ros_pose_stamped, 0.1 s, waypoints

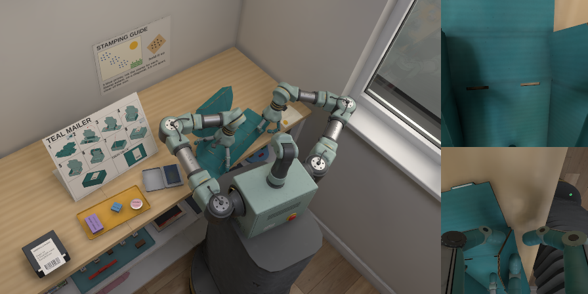R 407 -247 871, -5 24 -97, -96 27 12, 29, tips 0 -22 133, 18 10 132, -21 13 132. L 385 22 865, 4 21 -98, 58 79 20, 142, tips 0 108 128, 95 -54 129, -94 -59 127. Base. Camera -522 665 2360, 49 -36 -79, -46 -88 11
right_pose: {position: {x: 0.4075, y: -0.2472, z: 0.8707}, orientation: {x: -0.594, y: 0.795, z: 0.112, w: 0.050}}
right_gripper: {position: 0.0294}
right_thumb: {thumb_x: 0.0000, thumb_y: -0.0224, thumb_z: 0.1325}
right_index: {index_x: 0.0184, index_y: 0.0103, index_z: 0.1322}
right_middle: {middle_x: -0.0210, middle_y: 0.0129, middle_z: 0.1315}
left_pose: {position: {x: 0.3846, y: 0.0216, z: 0.8648}, orientation: {x: -0.305, y: -0.946, z: -0.109, w: 0.013}}
left_gripper: {position: 0.1421}
left_thumb: {thumb_x: 0.0000, thumb_y: 0.1079, thumb_z: 0.1280}
left_index: {index_x: 0.0950, index_y: -0.0541, index_z: 0.1292}
left_middle: {middle_x: -0.0944, middle_y: -0.0592, middle_z: 0.1275}
base: {forward: 0.0000, left: 0.0000, turn_left: 0.000}

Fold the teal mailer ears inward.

right_pose: {position: {x: 0.4084, y: -0.2454, z: 0.8747}, orientation: {x: -0.651, y: 0.752, z: 0.090, w: 0.048}}
right_gripper: {position: 0.0446}
right_thumb: {thumb_x: 0.0000, thumb_y: -0.0314, thumb_z: 0.1325}
right_index: {index_x: 0.0263, index_y: 0.0145, index_z: 0.1324}
right_middle: {middle_x: -0.0260, middle_y: 0.0149, middle_z: 0.1325}
left_pose: {position: {x: 0.3765, y: 0.0235, z: 0.8548}, orientation: {x: -0.290, y: -0.945, z: -0.142, w: 0.049}}
left_thumb: {thumb_x: 0.0000, thumb_y: 0.1120, thumb_z: 0.1239}
left_index: {index_x: 0.0947, index_y: -0.0548, index_z: 0.1284}
left_middle: {middle_x: -0.0774, middle_y: -0.0532, middle_z: 0.1385}
base: {forward: 0.0000, left: 0.0002, turn_left: 0.001}
